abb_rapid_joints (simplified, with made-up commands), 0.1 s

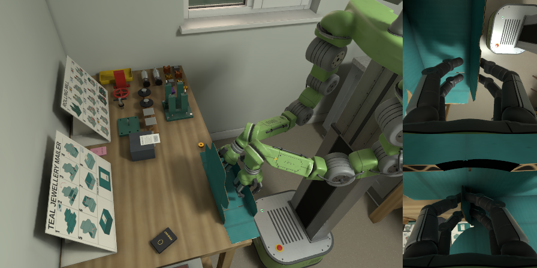R joints -19 -23 41 85 11 -80 -46, 541 -85 894, 61 2 -79, 0 100 3, 0, tips 18 -16 144, 18 -3 141, -18 4 145, -18 -8 146. L joints -20 -20 65 63 52 -137 72, 446 63 915, 0 0 -100, -100 0 0, 25, tips 18 21 146, 18 -20 147, -18 -21 147, -18 21 146. Torso joints 776. Base. Camera 822 594 1893, -21 -66 -72, -96 26 4
T_ROB_R: MoveAbsJ [-19.4,-23.2,41.0,85.3,11.0,-79.5,-46.4], v10, fine, tool0;
T_ROB_R: g_MoveTo 0.0;
T_ROB_R: Set_thumb [18.2,-15.8,143.5];
T_ROB_R: Set_index [18.4,-3.5,140.9];
T_ROB_R: Set_middle [-18.4,4.2,144.8];
T_ROB_R: Set_ring [-18.4,-7.6,146.1];
T_ROB_L: MoveAbsJ [-20.3,-19.8,64.6,62.6,51.5,-136.9,72.0], v10, fine, tool0;
T_ROB_L: g_MoveTo 25.4;
T_ROB_L: Set_thumb [18.3,21.0,146.3];
T_ROB_L: Set_index [18.4,-20.4,146.7];
T_ROB_L: Set_middle [-18.4,-20.5,146.6];
T_ROB_L: Set_ring [-18.4,20.8,146.4];
Set_torso [776.3];
Set_base [0.0,0.0,0.0];

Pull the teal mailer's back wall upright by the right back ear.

T_ROB_R: MoveAbsJ [-19.4,-23.2,40.5,85.1,10.7,-78.6,-46.7], v40, fine, tool0;
T_ROB_R: Set_thumb [18.0,-3.3,137.9];
T_ROB_R: Set_index [18.4,-18.5,131.9];
T_ROB_R: Set_middle [-18.4,-22.5,127.1];
T_ROB_R: Set_ring [-18.4,24.4,125.1];
T_ROB_L: MoveAbsJ [-19.8,-21.8,71.0,61.2,55.7,-142.2,75.0], v300, fine, tool0;
T_ROB_L: g_MoveTo 24.0;
T_ROB_L: Set_thumb [18.3,20.0,146.3];
T_ROB_L: Set_index [18.4,-18.4,146.7];
T_ROB_L: Set_middle [-18.4,-18.5,146.6];
T_ROB_L: Set_ring [-18.4,20.1,145.7];
Set_base [0.1,0.0,0.0];
